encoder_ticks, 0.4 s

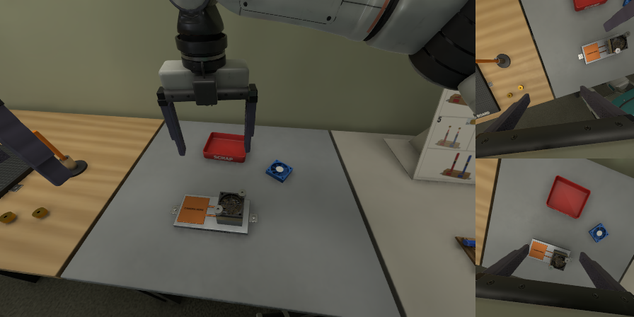R joints 110 7 -89 80 109 -96 74, 440 22 170, 0 0 -100, 0 -100 0, 128. L joints 141 64 -111 112 120 -104 -153, 358 305 225, 0 -1 -100, -36 -93 1, 128. Torso joints 259. Base. Head -4 46. Camera 150 -6 429, 69 -5 -72, -7 -100 0
3300,2129,1030,2961,3291,954,2894,128,3648,2775,782,3324,3412,861,311,128,259,0,0,2048,1999,2570

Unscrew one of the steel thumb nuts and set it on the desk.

3299,2129,1030,2962,3290,955,2894,128,3658,2769,772,3323,3411,858,294,128,259,0,0,2048,2000,2570
